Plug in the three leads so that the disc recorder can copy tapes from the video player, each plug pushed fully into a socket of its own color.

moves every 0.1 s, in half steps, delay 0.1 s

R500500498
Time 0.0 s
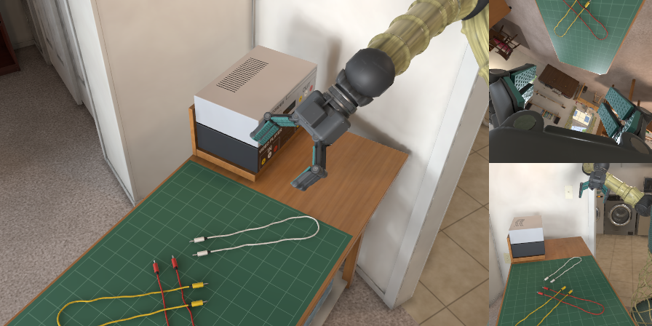C543 R520661419429562466557522421112e638631529

R496504499
R489510502502500502500
R480520509504500503500
R469530513506500503500
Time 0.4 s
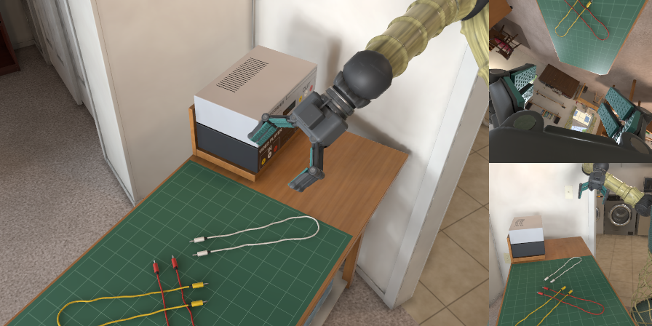C543 R518663420429562467557524421112e637631529

R456542516507500507500
R447556521507498507500
R440570528511496508500
R435584533512496510500
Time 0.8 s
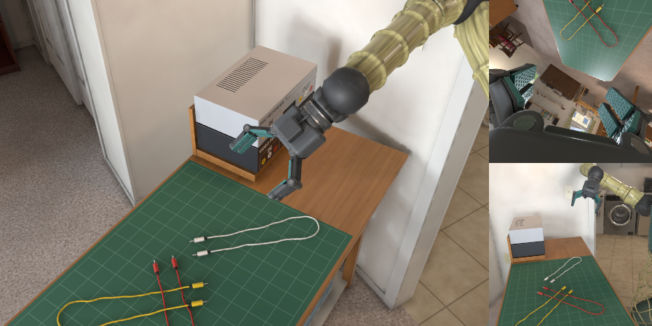C543 R508674424427561469557530424112e632633529

R437594533514492513500
R439600532516490513500
R445604535518488513500
R449606533522484514500e465554512
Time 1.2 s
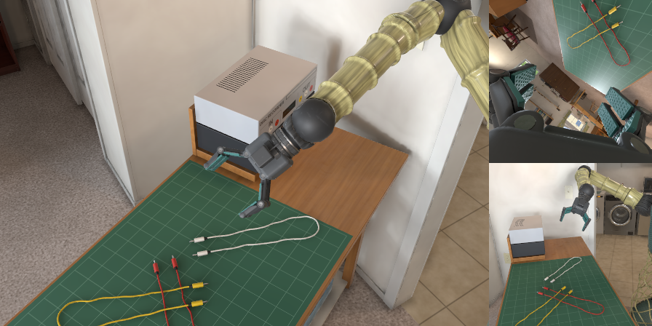C543 R494695431423558471558544432112e624640530

R455608534523478517500
R459610535525474519500
R463608538533464522500
R464606540540452526500
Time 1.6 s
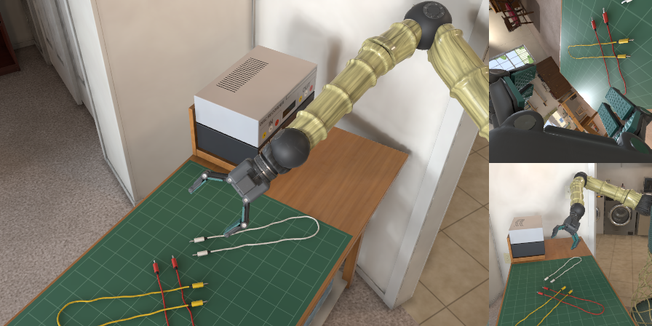C543 R484719439422554468562563453112e617652532

R468588539546442529500
R475564536549436529500
R482542533552434526500
R488528530553434520460e447400415
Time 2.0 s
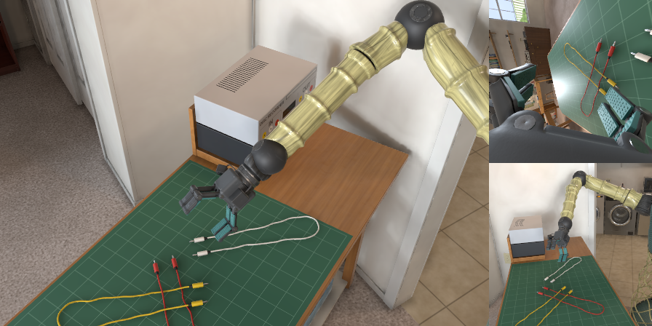C543 R478737448429552452555583508112e610649527

R491526529557434512460e439406403
R496534532558434505460e431412390
R497538536559436499471e428428383
R501542539560440493500e424446380
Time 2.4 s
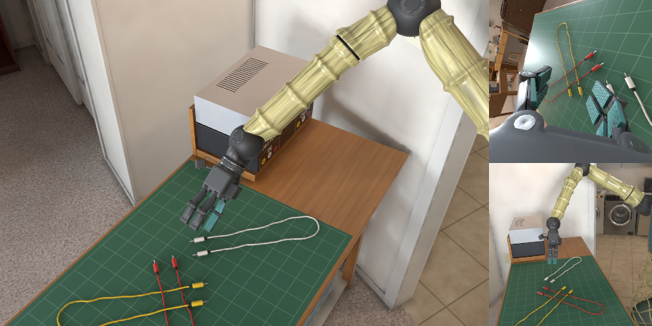C543 R477744455451568446529571564070e598629508

R504544543560442485500
R505544550561446481500
R503540551559452478500
R501528549553460477500
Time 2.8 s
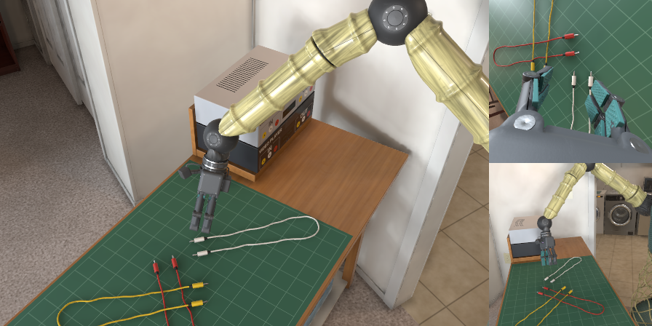C543 R478754466480592467498533594070e581621482

R500518543544468482500
R500512535535476484500
R498506524527484489500
R495500513518492493500
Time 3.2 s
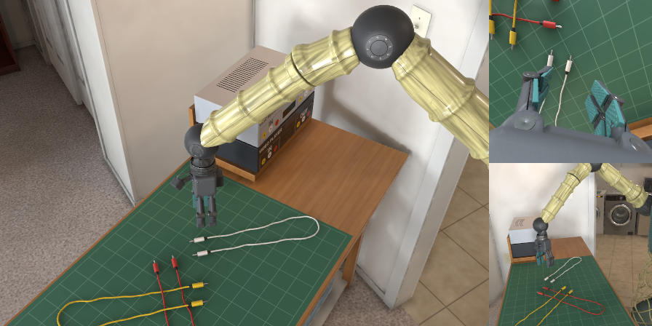C543 R478757475498600493478506597070e569621461

R499500506511496498500
hold
hold
hold
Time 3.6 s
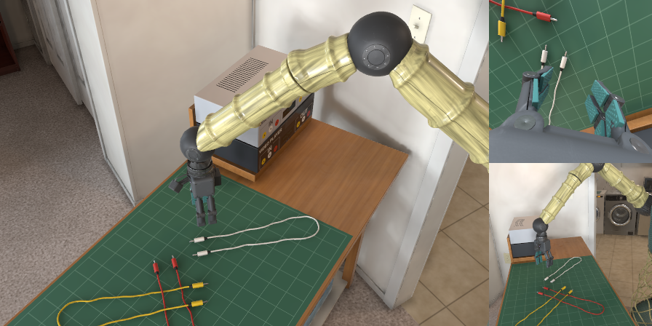C543 R478757477500600500475500597070e567621455

hold
R501506496500500500460
R503512492500500500460
R504522489500500500463
R507530485
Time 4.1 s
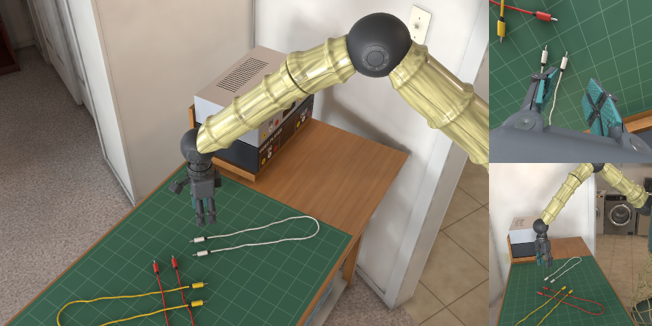C543 R478759476500600500475500597032e566622454

R508542481500502500500
R508548479
R507550483
R504548489
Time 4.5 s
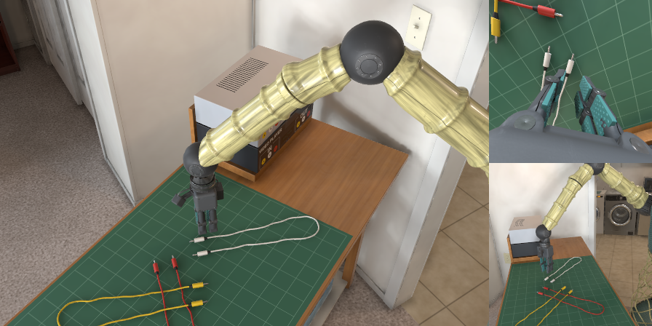C543 R479767472500600500476500597028e563625453

R503538494
R502530498
R500518498
R500508498
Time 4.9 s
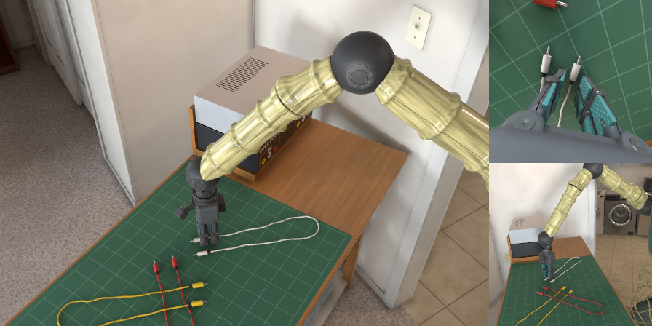C543 R480776471500600500476500597028e560630453

R500506500
R500508500500500500472
hold
hold
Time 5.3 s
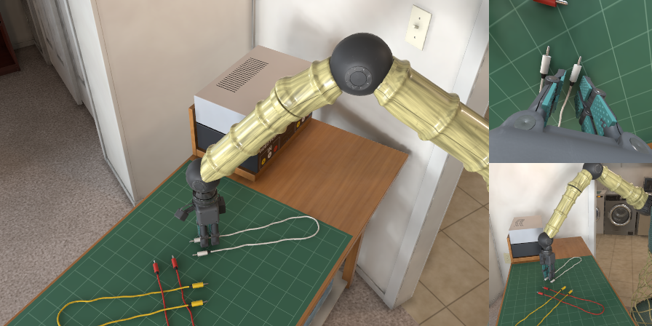C543 R480777471500600500476500597023e560630453

hold
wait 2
R500500500
R500490500
R504472503
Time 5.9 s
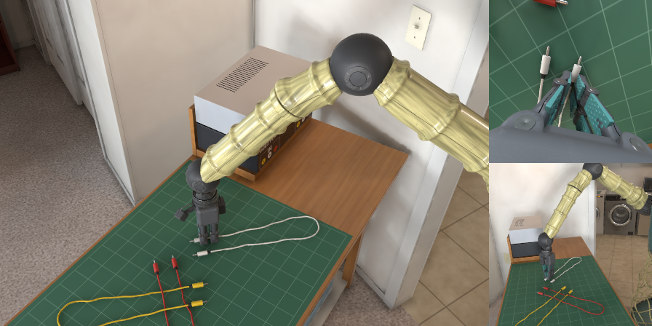C543 R480777471500600500476500597010e560630453

R509454506
R525444521502502500500
R542446538504504503500
R561456558508506512500
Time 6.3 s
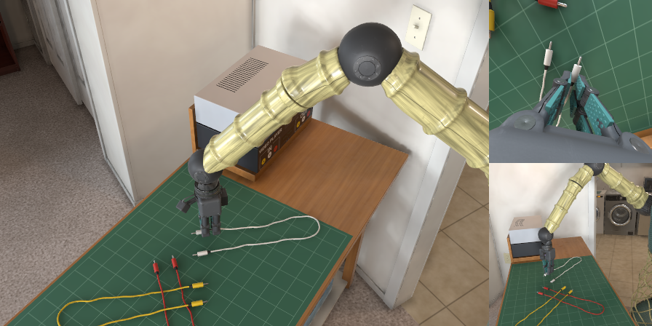C543 R483769473499600501477499597010e564624453

R574466573513510519500
R583474578516514523500
R587480581516518525500
R586484583512522523500
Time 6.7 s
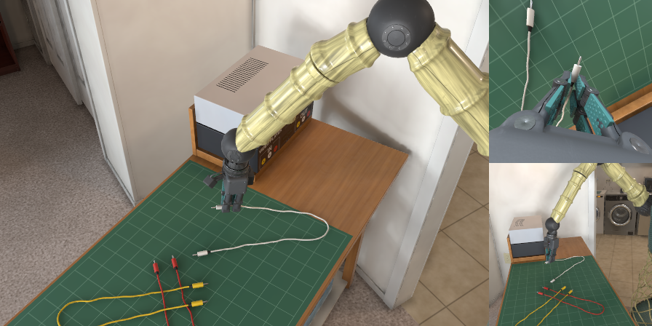C543 R498761488486599509485489598010e577610455

R586486583509524518500
R588488583502524513500
R589488581499524508500
R588488583495524505500
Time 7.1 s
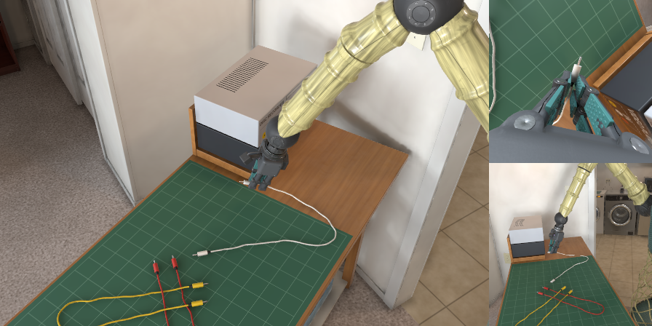C543 R518758506475595518504482598010e588601461

R585488581495524505500
R585488581495524505500
R589488581495524503500
R586486583493524503500
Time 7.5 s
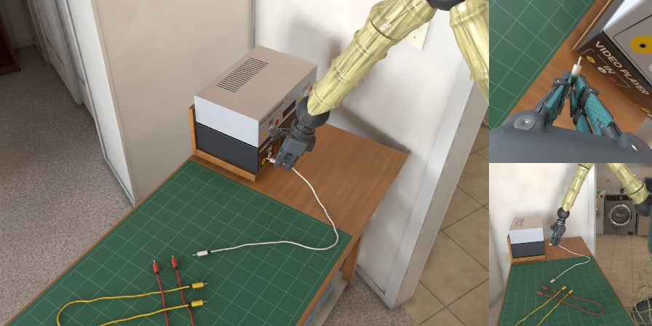C543 R539755526473595519525488596010e607597479

R584486583493524503500
R586488583489524496500
R586488583486524489500
R584490583483522483500
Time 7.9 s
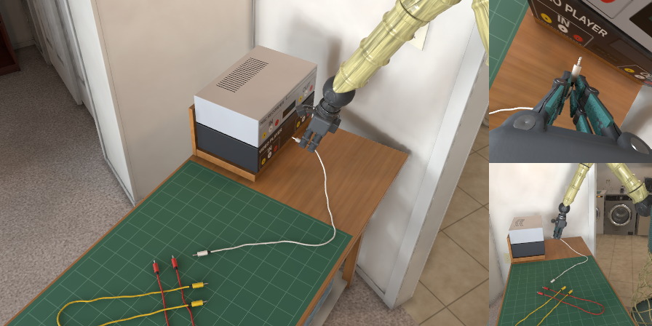C543 R559753544477596516542495591010e623596491

R582490584480518478500e516516533
R576494585482514478500e506524534
R564500585487510481500e503530539
R538514578492506488500e496538544
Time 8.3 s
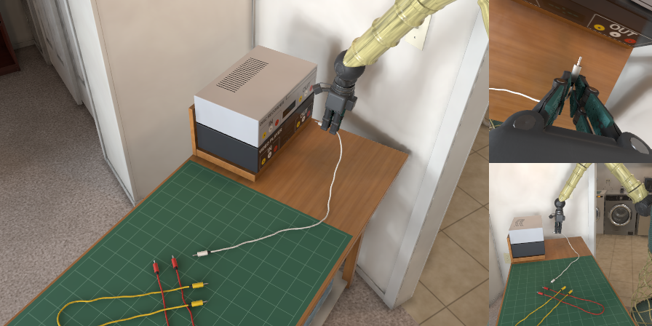C543 R577752563492600504553501585010e627601500

R510524567497504493500e486544542
R489530549e480540531
R478526529e478532522
R481516513e484520511
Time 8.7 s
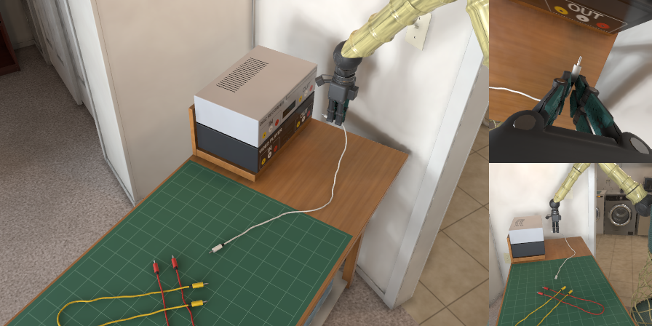C543 R578758576497600501555501583010e624610508

R489506504e491510506
Re497504504
hold
R500500498
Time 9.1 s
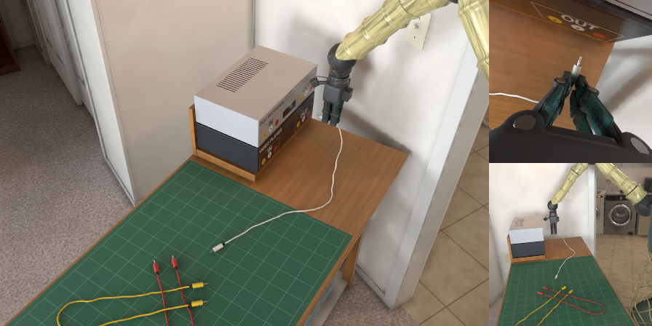C543 R576759578497600502555500583010e623611508

hold
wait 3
R500498498
hold
R500496498
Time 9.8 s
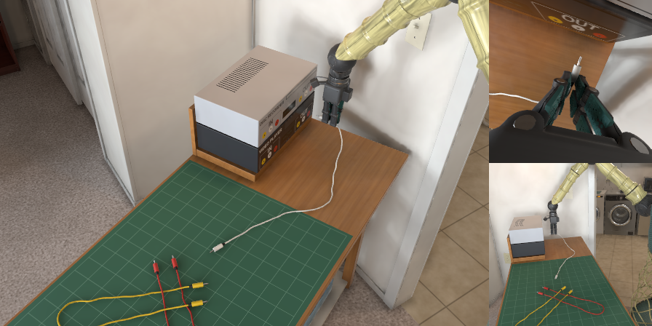C543 R576759578497600502555500583010e623611508

hold
hold
R496502497
R492504497
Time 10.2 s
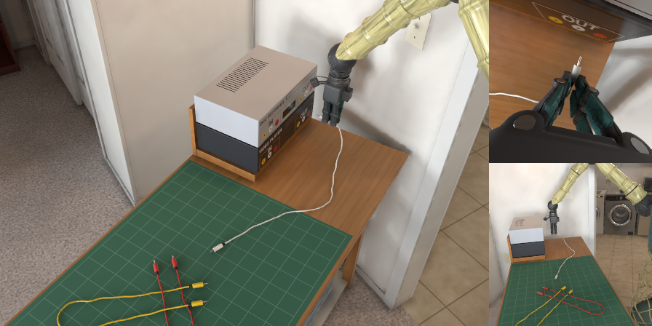C543 R576759577497600502555500583010e623611508

R485508495
R478512496
R476514500
R475516502
